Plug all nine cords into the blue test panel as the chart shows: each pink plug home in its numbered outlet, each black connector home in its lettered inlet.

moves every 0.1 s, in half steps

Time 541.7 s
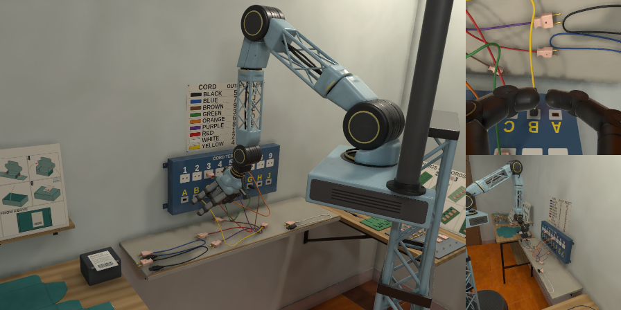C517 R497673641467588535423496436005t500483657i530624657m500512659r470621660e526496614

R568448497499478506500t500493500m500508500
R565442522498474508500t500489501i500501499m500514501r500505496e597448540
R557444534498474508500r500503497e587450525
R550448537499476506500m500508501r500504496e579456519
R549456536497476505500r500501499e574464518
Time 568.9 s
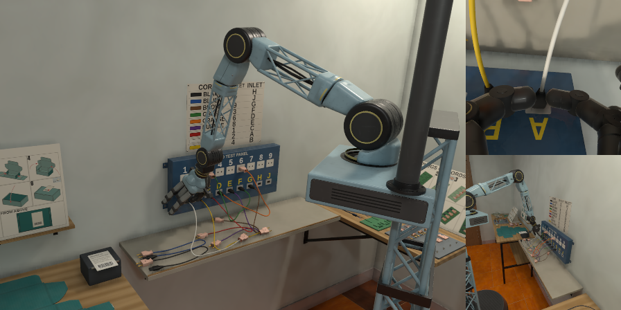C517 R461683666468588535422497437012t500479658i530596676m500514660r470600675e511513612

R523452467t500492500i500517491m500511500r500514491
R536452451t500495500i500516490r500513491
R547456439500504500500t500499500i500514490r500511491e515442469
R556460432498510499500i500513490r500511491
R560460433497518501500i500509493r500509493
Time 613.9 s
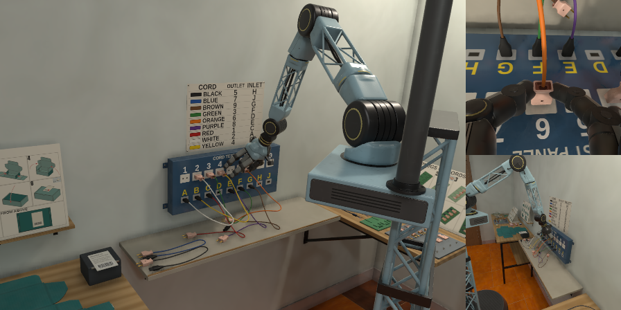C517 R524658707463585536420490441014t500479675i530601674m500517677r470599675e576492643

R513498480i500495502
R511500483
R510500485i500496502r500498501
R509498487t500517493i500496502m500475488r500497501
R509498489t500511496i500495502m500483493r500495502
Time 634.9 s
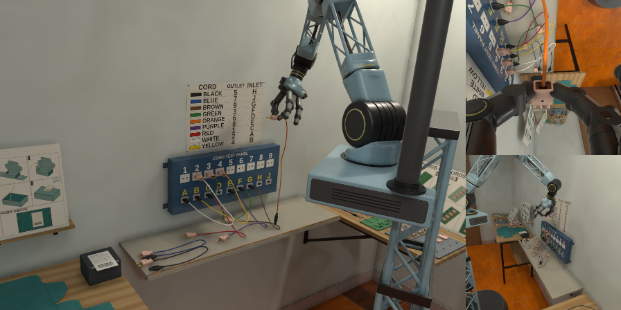C517 R553590692461587470551493414015t500479676i530594676m500517678r470594677e579464616

R494544494e502512517
R506546501t500511496i500501500m500484494
R517548511t500510496m500485494
R529550518
R539550524
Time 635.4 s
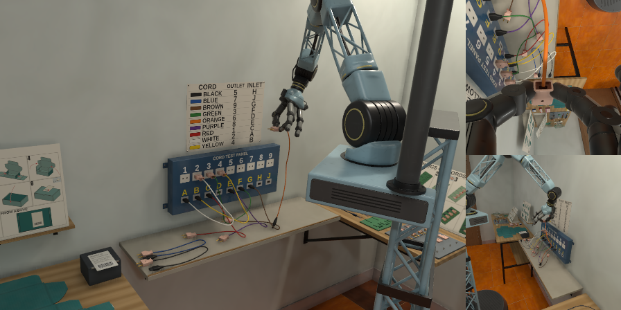C517 R557603694461587470551493414015t500479676i530595676m500517678r470594677e580469623

R544552524
R544552524
R542550523
R544550524
R544550524
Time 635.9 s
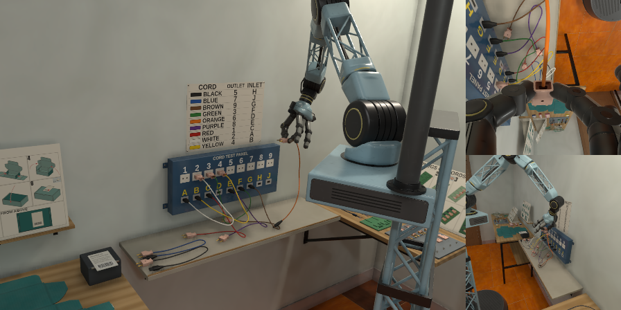C517 R569618701461587469551493414015t500479676i530595676m500517678r470594677e583479634

R541552525
R538556526500502500500
R537562525
R529568525502502501500e522550539
R522574526502504501500t500512495m500482492e522554539
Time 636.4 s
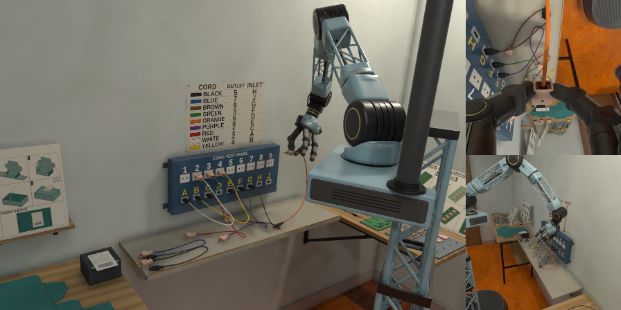C517 R579634708460587470550493414015t500479676i530595676m500517678r470594677e588492645

R518578526t500511496m500483493e514560540
R513582526501504498500t500513495m500480492e511562538
R512584525t500516494m500477490
R512584523502504501500t500518493m500474488
R513584526502506501500t500520492m500471486
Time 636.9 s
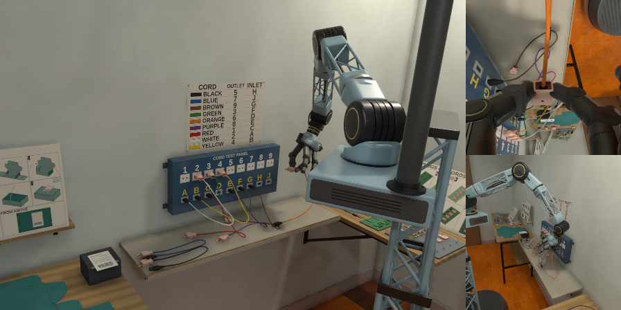C517 R582657714459587471548492412014t500480675i530595676m500517678r470594677e592510656

R513584526t500522490m500468483
R512582525503504499500
R512582525503504499500
R512582523503506499500e520574525
R512580523
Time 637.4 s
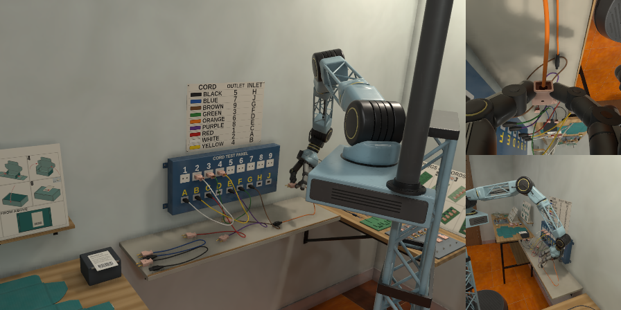C517 R585678720459587472545492411014t500480675i530595676m500517677r470594677e595531664

R512566520503504499500
R506548515
R503522506
R502506501t500519492i500499500m500471486
Rt500513495i500497501m500479491r500498501
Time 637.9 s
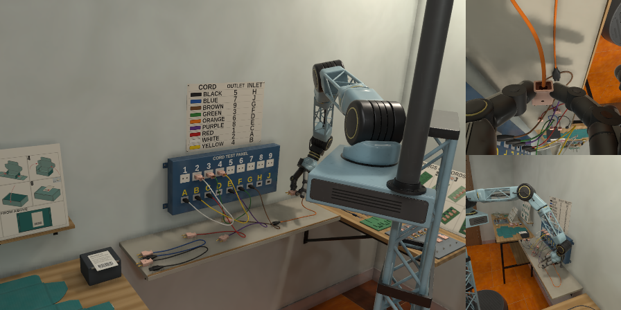C517 R587689724459587473543493410014t500480675i530594676m500517677r470594677e597542666

Rt500509497m500485495
Ri500499501r500499500
Ri500501500m500485494
R511492506r500501499
R530480516
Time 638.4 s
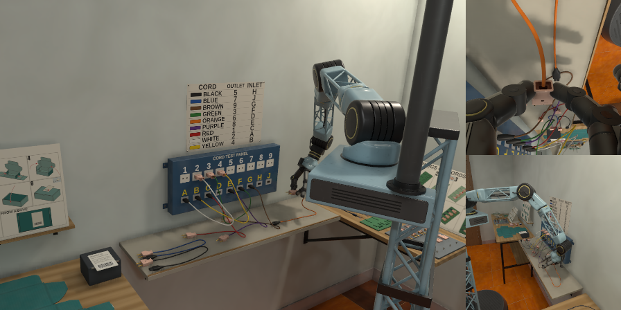C517 R589687725459587474543493410015t500479676i530593677m500517678r470593677e597542666

R548470529
R560462536499500502500
R566458539
R568458538e547508501
R567460537t500512495i500501499m500481492r500501500
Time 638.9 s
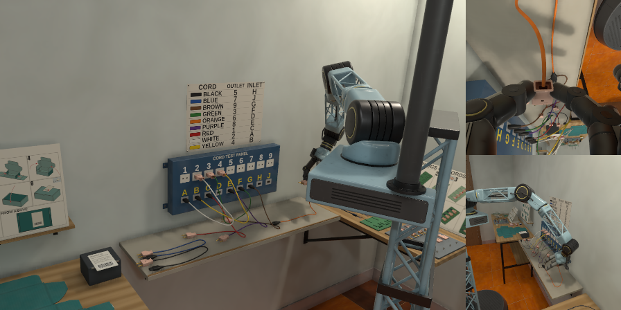C517 R605677734458587473543493410015t500479676i530593677m500517678r470594676e607543667

R568460538t500511496m500483493r500500501
R566460539r500501500
R567458540t500513495m500480491
R567458540t500515494m500476490
R567460537t500517492m500473487
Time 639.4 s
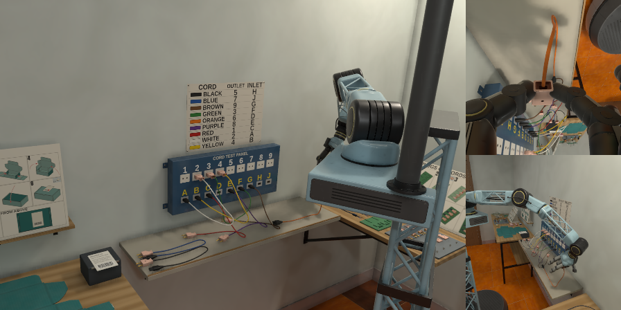C517 R624666745458587473543493410014t500479676i530594676m500517678r470595677e618550667

R562464537t500520491m500470485
R555470533499500502500t500522490m500468483
R546476528
R515500510500502500500
R470530488t500521491
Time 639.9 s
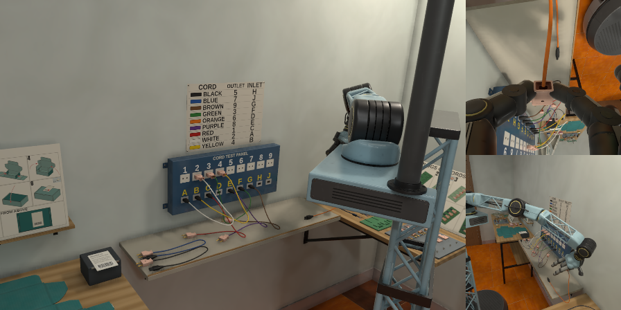C517 R634661751458587473543492410014t500480675i530594676m500517677r470595676e629563666

R439550473500502500500
R432554469500502500500e458460506
R439552471e460466503
R440552469
R436552467500502500500
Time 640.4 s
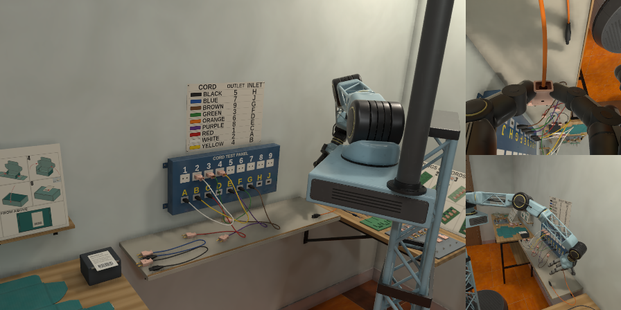C517 R616676743457586473542493409014t500480675i530594676m500517677r470595676e618555667

R435554469
R440552469
R440552469
R439552471501502498500
R441550474
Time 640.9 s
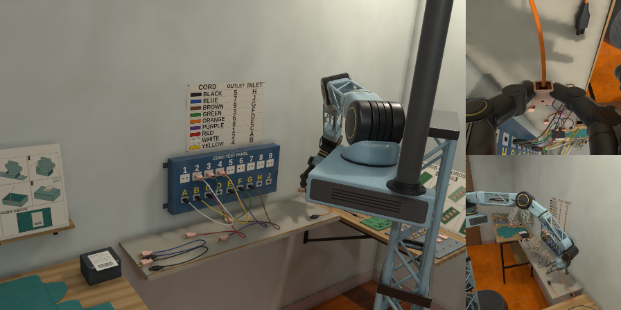C517 R600690735457586474540493409014t500480675i530594676m500517677r470595676e607555668

R445548479500502500500e475512500
R448546483e479518500
R452544487500502500500t500519492i500500501m500471486r500499500e479522500
R453540490500502500500t500517493i500499501m500473487
R456540489500502500500t500512496i500497501m500481492r500497501
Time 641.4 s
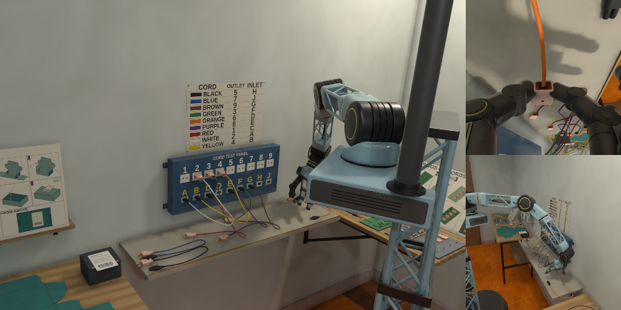C517 R586703731456586474539492408014t500480675i530594677m500517677r470594677e600560668

R457540490t500509497i500498501m500485494r500499501
R467530493500502500500
R485512498i500501500r500501500
R498502499
hold
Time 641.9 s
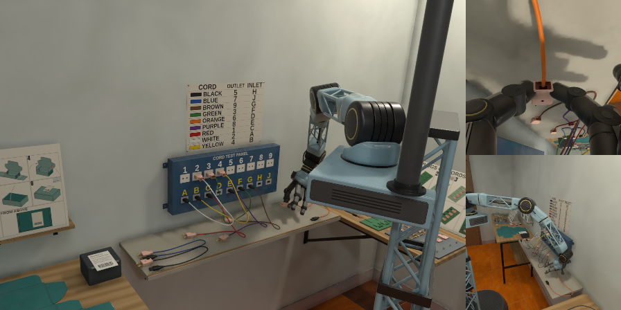C517 R581708730456586474538492408015t500479676i530593677m500517678r470593677e597564668

hold
hold
hold
Ri500501499r500501499
hold
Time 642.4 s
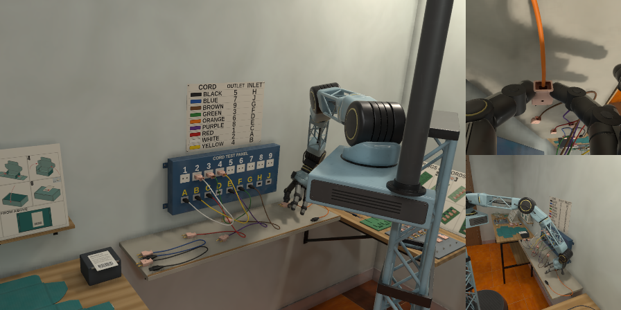C517 R581708730456586475538492408015t500479676i530593677m500517678r470594677e597564668

hold
hold
hold
hold
hold
